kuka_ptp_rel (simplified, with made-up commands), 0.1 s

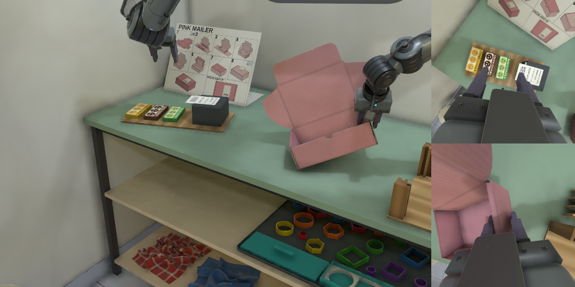R joints 49 45 -112 114 -12 -66 118, 335 -168 136, 47 -2 -88, -4 -100 0, 34. L joints 22 32 12 67 -59 -51 41, 591 509 245, 47 -1 -88, -2 -100 0, 64. Torso joints 657. Base. Camera -968 77 686, 89 15 -44, 15 -99 -2

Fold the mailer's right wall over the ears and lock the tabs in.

R: PTP_REL {A1 -0.02, A2 -0.01, A3 -0.07, A4 0.02, A5 0.07, A6 -0.03, A7 -0.01}
R: GRIP(33.8)
L: PTP_REL {A1 -0.09, A2 0.01, A3 0.04, A4 0.07, A5 -0.04, A6 0.00, A7 0.04}
SET_base({forward -1.1, left 2.3, turn_left -0.43})
